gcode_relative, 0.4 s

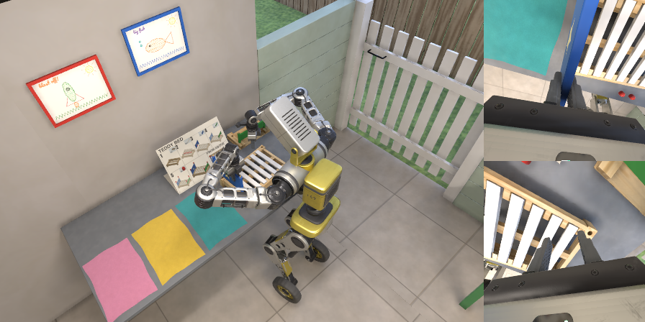R 458 -143 165, 0 -1 -100, 57 -82 1, 45. L 338 158 233, -1 0 -100, -12 -99 0, 12. Base. Camera -465 923 1606, 46 -48 -75, -77 -63 -7

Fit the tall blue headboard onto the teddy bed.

T1 G91 G1 X44.7 Y-58.5 Z2.4 A0.8 B0.2 C13.9 S45.1
T2 G91 G1 X-3.2 Y-21.5 Z-10.8 A0.0 B0.0 C0.0 S0.0
